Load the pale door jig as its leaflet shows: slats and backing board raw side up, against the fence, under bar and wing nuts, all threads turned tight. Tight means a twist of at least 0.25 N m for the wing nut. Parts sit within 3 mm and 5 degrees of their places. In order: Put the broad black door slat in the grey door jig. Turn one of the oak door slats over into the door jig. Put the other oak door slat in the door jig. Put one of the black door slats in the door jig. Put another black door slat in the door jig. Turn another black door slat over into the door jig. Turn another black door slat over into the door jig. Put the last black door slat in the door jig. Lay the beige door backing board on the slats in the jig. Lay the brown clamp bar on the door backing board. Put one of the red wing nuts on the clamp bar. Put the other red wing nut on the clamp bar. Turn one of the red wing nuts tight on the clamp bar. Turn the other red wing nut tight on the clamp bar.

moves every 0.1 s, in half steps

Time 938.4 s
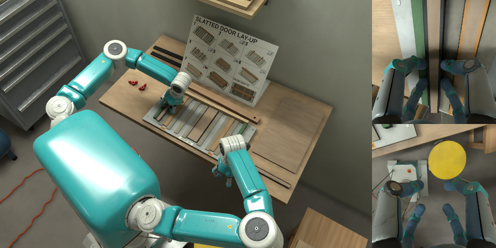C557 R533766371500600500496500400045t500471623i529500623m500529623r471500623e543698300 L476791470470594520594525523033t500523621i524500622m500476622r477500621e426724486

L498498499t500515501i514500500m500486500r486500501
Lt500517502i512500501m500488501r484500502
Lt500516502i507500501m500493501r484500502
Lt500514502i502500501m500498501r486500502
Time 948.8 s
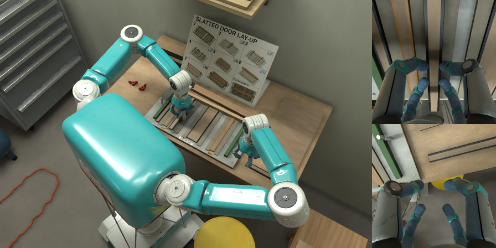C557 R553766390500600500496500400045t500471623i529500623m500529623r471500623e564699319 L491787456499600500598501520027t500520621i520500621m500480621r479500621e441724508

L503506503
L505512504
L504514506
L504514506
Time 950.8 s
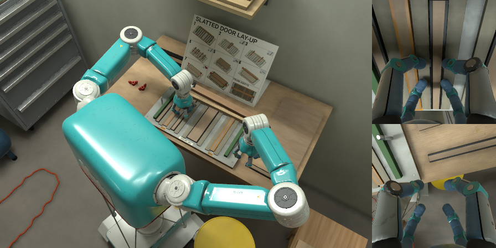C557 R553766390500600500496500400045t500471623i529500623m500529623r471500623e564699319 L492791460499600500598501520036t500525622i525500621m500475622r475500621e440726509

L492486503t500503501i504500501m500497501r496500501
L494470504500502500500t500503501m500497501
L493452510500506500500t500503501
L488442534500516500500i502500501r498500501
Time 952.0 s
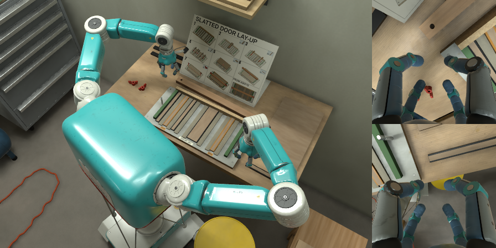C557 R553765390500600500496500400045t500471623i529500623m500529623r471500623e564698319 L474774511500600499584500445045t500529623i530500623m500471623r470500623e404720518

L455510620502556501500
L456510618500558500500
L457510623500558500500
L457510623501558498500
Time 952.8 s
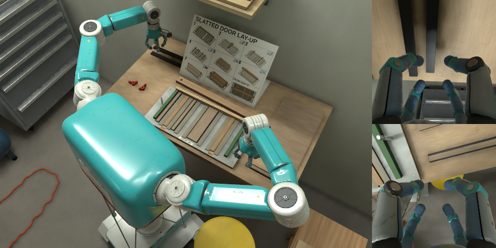C557 R553766390500600500496500400045t500471623i529500623m500529623r471500623e564698319 L458781558500600499523499403045t500529623i530500623m500471623r470500623e396725519

L491516522502512501500
L497508507
L500500500501502498500
hold
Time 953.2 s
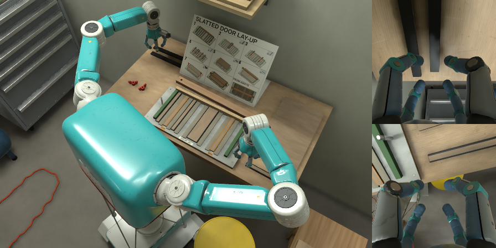C557 R553766390500600500496500400045t500471623i529500623m500529623r471500623e564698319 L457783560500600500520499402045t500529623i530500623m500471623r470500623e397726519

L499496497500500500500
L499500497
L501508498
L499520497
L499536497
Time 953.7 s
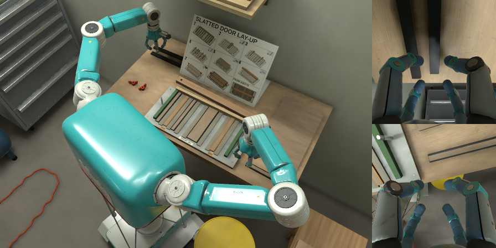C557 R553766390500600500496500400045t500471623i529500623m500529623r471500623e564698319 L457785559500600499520500402045t500529623i530500623m500471623r470500623e397727519

L499546497502500501500
L501546498
L501538498
L498526499
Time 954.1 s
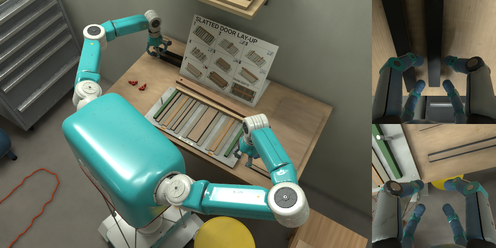C557 R553766390500600500496500400045t500471623i529500623m500529623r471500623e564698319 L458795559499600500520500402045t500529623i530500623m500471623r470500623e398732520

L498514499
L500504500
hold
hold
Rt500498500i503500500m500502500r498500500 Lt500491500i492500500m500508500r509500500
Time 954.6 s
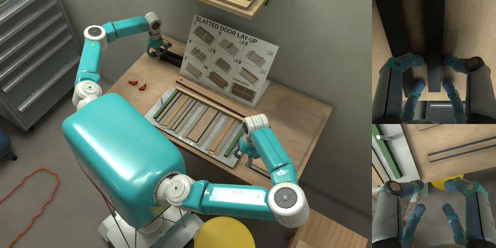C557 R553766390500600500496500400045t500471623i529500623m500529623r471500623e564698319 L457797559499600500520500402045t500529623i530500623m500471623r470500623e398733520

Lt500496499i494500499m500506499r506500499
Ri502500500m500502500 Lt500487495i481500493m500519493r519500493
Lt500480489i471500484m500529484r529500484
Lt500479489i471500483m500529483r529500483
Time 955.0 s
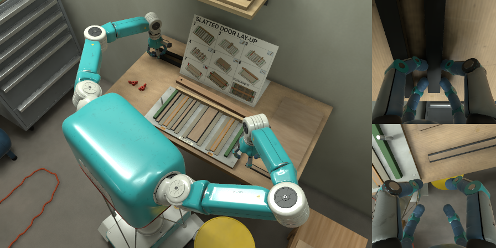C557 R553766390500600500496500400049t500469623i531500623m500531623r469500623e564698319 L457798559499600500520500402028t500521621i520500621m500480621r479500621e398733520

Lt500481491i474500485m500526485
L498490499r526500485
R498496499502500501500 L498482499
R497494507509500508500 L499462497
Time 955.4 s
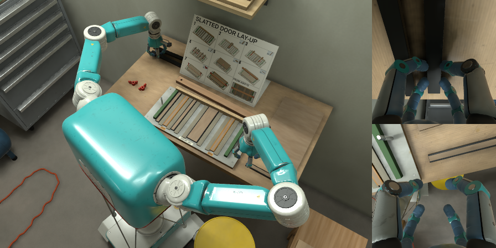C557 R553765390500600500496500400049t500469623i531500623m500531623r469500623e564698319 L457796559499600500520500402027t500520621i520500621m500480621r480500621e398732520

R492492518522500520500 L499440497
R487488529535500535500 L492426488
R485484539550500547500 L481426472
R482482549559500551500 L474438450498498499500e454458491
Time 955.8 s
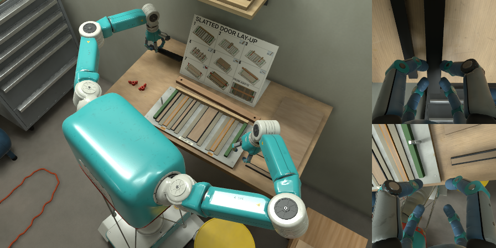C557 R550763397476594524493523403049t500469623i531500623m500531623r469500623e563703312 L456783557499600500520501402027t500520621i520500621m500480621r480500621e394726519

R479482554560500554500 L469450424496492498500e436464486
R472482562556500552500 L486458409491482496500e449476487
R459482576554500547500 L522458407484470491500e485480494
R446484590550502545500 L555454406479458489500
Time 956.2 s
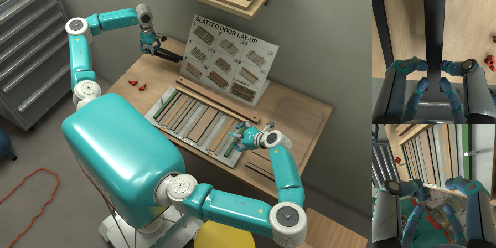C557 R544759409448565555479553418049t500469623i531500623m500531623r469500623e565711310 L453774541502600496529496405026t500520621i520500621m500480621r480500621e384719517

R436486599548500544500 L572452407475452487500
R430486603547500542500 L577454407472450488500
R430486603544500540500 L576456404471450487500
R441488583536500533500 L569464399464454487500
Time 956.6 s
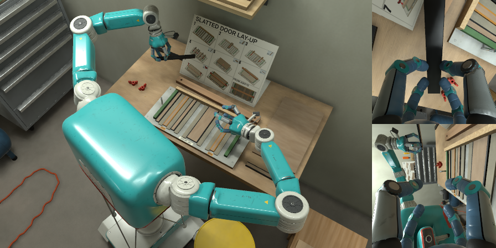C557 R531755431434523571459568439049t500469623i531500623m500531623r469500623e573730325 L469764520515597481560476423026t500520621i520500621m500480621r480500621e390718517

R456490557527502524500e505588554 L559472392455458483500
R471492531515502515500 L550480387447460482500
R486494512508500506500 L546486382443462480500
L543492384441466479500e488524502
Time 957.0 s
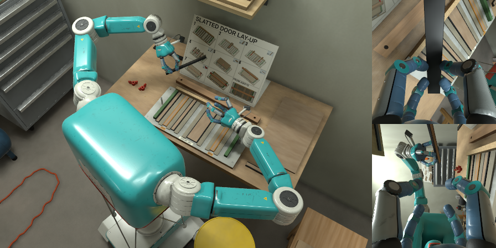C557 R523753443432500573448570451049t500469623i531500623m500531623r469500623e573742333 L484758493538580454575444464026t500520621i520500621m500480621r480500621e391721518

R498496499500500500500 L544492382437468480500
L545492380433474478500
L544494382433482474500
L543494384433486474500
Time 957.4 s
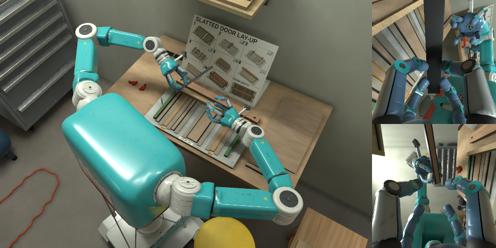C557 R523753443432500574448570451049t500469623i531500623m500531623r469500623e573742333 L494756466559545433567427510026t500520621i520500621m500480621r480500621e392731519

L541494387433490474500
L536496405443492476500
L524498432460494483500
L513496460476496490500
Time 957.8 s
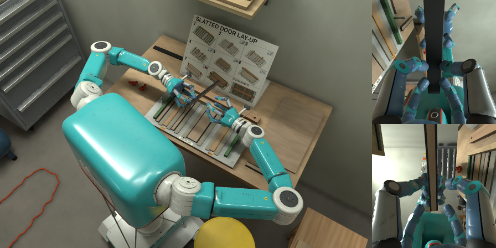C557 R523753443432500573448570451049t500469623i531500623m500531623r469500623e573742333 L502754446568505427554428545026t500520621i520500621m500480621r480500621e401754517

hold
hold
hold
hold
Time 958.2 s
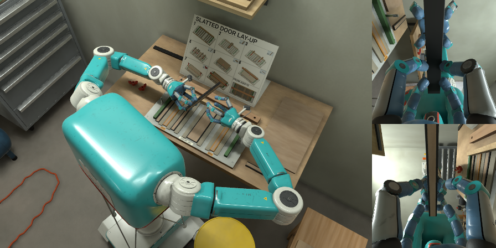C557 R523753443432500573448570451049t500469623i531500623m500531623r469500623e573742333 L503754444568500427552430548026t500520621i520500621m500480621r480500621e402758516

R491498505
R481496514
R470494524501498498500
R463494530
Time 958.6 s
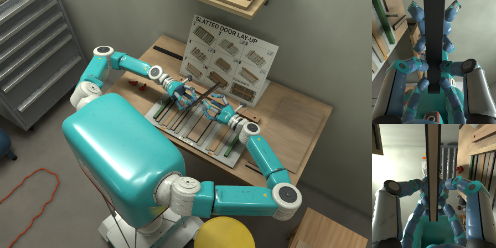C557 R518753446432501573449571451049t500469623i531500623m500531623r469500623e574743337 L503754444568501427552429548026t500520621i520500621m500480621r480500621e402758516

R468496530
R475496522
R483496514
R490498509
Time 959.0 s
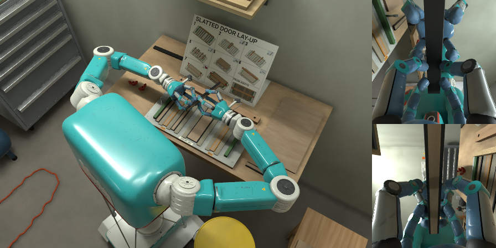C557 R514752451432501573449570451049t500469623i531500623m500531623r469500623e573744344 L503754444568501427552429548026t500520621i520500621m500480621r480500621e402758516

R494498504
Lt500481490
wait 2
Rt500508500i492500500m500492500r508500500
Rt500511500i488500500m500488500r512500500
